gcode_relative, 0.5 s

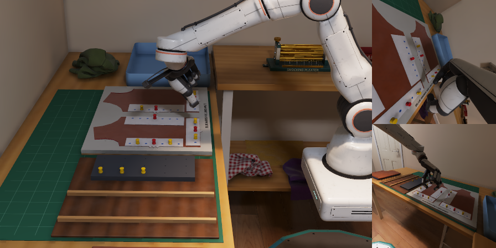R 545 -204 103, -47 -17 -87, 34 -94 1, 21, tips 24 39 164, 23 99 169, 9 62 105, -14 58 93, -30 55 85. Base. Camera 562 1293 785, 0 -89 -46, -100 0 1

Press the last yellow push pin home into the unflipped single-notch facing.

G91 G1 X0.0 Y0.0 Z0.0 A0.0 B0.0 C0.0 S99.2
M100 (thumb) -3.1 -37.8 0.6
M100 (index) 0.9 32.2 -1.4
